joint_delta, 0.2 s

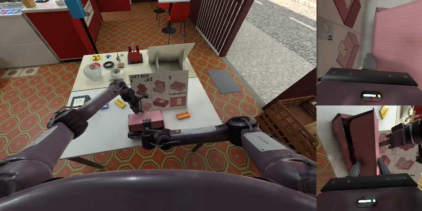R joints 49 18 -104 98 6 -73 2, 441 65 138, 69 12 -71, 70 11 70, 50. L joints 52 20 -62 49 -65 -17 20, 572 111 78, 5 -30 -95, -99 -16 -1, 0. Torso joints 835. Base. Head 0 55. Camera 128 1 795, 57 0 -82, 0 -100 0

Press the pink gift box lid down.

R527480435478546504518499 L500499500498499501499500 B500500500 E500500
